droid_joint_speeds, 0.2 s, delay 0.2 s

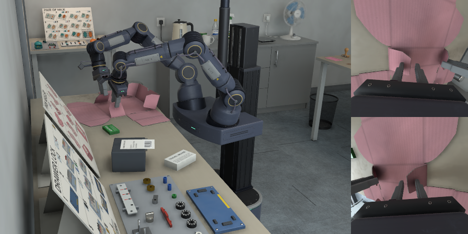R joints 19 41 40 71 -24 76 19, 557 -158 57, 0 37 -93, -1 -93 -37, 30. L joints -18 46 5 66 -2 68 22, 558 -16 55, -1 -37 -93, -1 -93 37, 30. Torso joints 354. Base. Camera 1228 1650 659, -48 -80 -35, -86 51 1

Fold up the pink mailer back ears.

[0.06, 0.11, 0.13, 0.08, -0.15, -0.11, 0.11, 0.73, -0.01, 0.08, 0.00, 0.06, 0.00, -0.14, 0.01, 0.73, 0.000, 0.000, 0.000, 0.00]
